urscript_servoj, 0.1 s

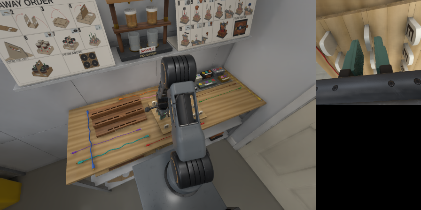R joints 11 42 116 1 23 -103, 449 -75 73, 0 0 -100, 100 2 0, 21. Torso joints 543. Base. Camera 9 138 804, 57 -24 -78, -38 -92 0
servoj([0.1938, 0.7244, 2.0239, 0.0125, 0.3943, -1.7989])
rq_move(197)
set_torso([0.543])
set_base([0.000, 0.000, 0.0000])

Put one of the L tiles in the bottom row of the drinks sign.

servoj([0.1956, 0.7851, 2.0096, 0.0136, 0.3473, -1.8015])
set_base([0.000, 0.000, -0.0003])
